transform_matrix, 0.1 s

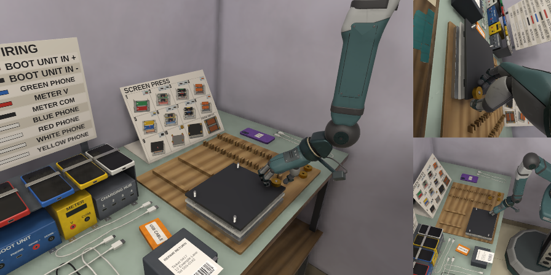R 451 161 84, 32 -25 -91, 62 79 0, 40, tips 15 19 124, 24 74 125, 7 74 125. Base. Camera 82 735 563, 68 -57 -46, -63 -77 1
matrix: -0.718 0.616 0.325 0.451 0.562 0.788 -0.252 0.161 -0.411 0.002 -0.912 0.084; gripper: 0.040; thumb: 0.015 0.019 0.124; index: 0.024 0.074 0.125; middle: 0.007 0.074 0.125
base: 0.000 0.000 0.000

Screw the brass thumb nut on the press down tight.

matrix: -0.718 0.617 0.323 0.451 0.562 0.787 -0.254 0.161 -0.410 -0.001 -0.912 0.084; gripper: 0.031; thumb: 0.015 0.024 0.124; index: 0.024 0.070 0.125; middle: 0.006 0.070 0.125
